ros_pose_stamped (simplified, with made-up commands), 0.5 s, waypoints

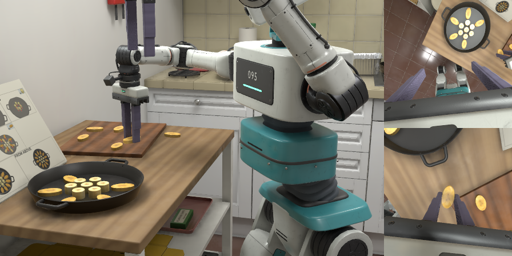R 376 -369 85, 0 -1 -100, 36 -93 0, 33. L 440 -19 405, 0 0 -100, 0 -100 0, 128. Base. Camera 804 1228 556, -36 -90 -26, -93 37 -1
right_pose: {position: {x: 0.3764, y: -0.3693, z: 0.0845}, orientation: {x: 0.983, y: 0.184, z: -0.003, w: 0.003}}
right_gripper: {position: 0.0330}
left_pose: {position: {x: 0.4401, y: -0.0190, z: 0.4049}, orientation: {x: -1.000, y: 0.000, z: -0.001, w: 0.001}}
left_gripper: {position: 0.1280}
base: {forward: 0.0000, left: 0.0000, turn_left: 0.000}

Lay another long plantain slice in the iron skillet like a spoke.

right_pose: {position: {x: 0.4930, y: -0.2403, z: 0.0700}, orientation: {x: 0.919, y: 0.395, z: 0.003, w: 0.004}}
right_gripper: {position: 0.0291}
left_pose: {position: {x: 0.4400, y: -0.0186, z: 0.4050}, orientation: {x: -1.000, y: 0.000, z: 0.000, w: 0.000}}
